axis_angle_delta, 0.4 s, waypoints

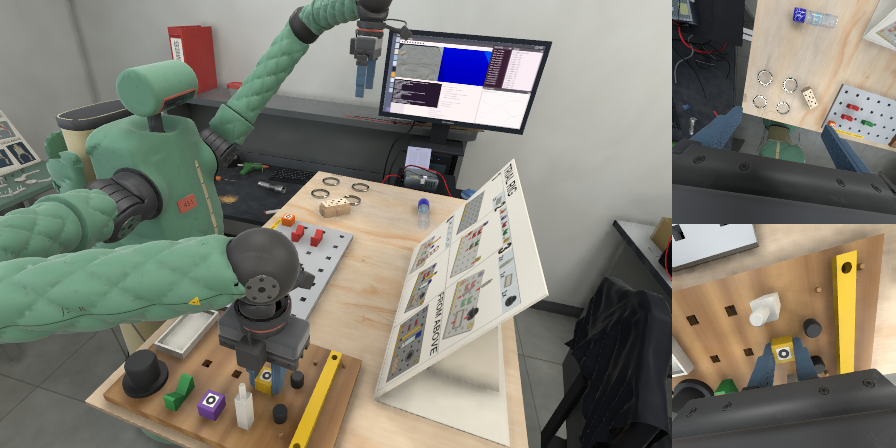R 659 -562 1111, -1 0 -100, 100 -5 -1, 25. L 633 110 1401, 0 0 -100, 0 -100 0, 110. Base. Camera 817 -861 1581, -20 83 -52, 96 27 6

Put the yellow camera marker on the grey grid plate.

right position: 0.0 0.0 1.2; rotation: -0.30 -0.95 0.12 0.1; gripper: 1.4
left position: 0.0 0.0 0.0
base: 0.0 0.0 0.0
